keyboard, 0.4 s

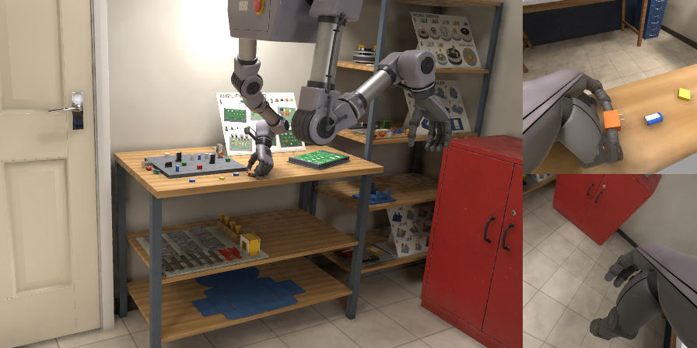R 457 281 1388, -15 98 -15, 85 21 49, 60, tips 15 9 125, 24 84 126, 5 84 125, -14 85 122, -36 84 110. L -11 567 1959, -47 87 -17, -47 -9 88, 11, tips 16 -27 108, 22 -63 109, 5 -44 71, -11 -40 62, -27 -38 56. Base. Camera 564, 2 27 96, 100 -6 0

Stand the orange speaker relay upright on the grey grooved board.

L> r6 x3 middle 0 0 -1 little 0 -1 -1
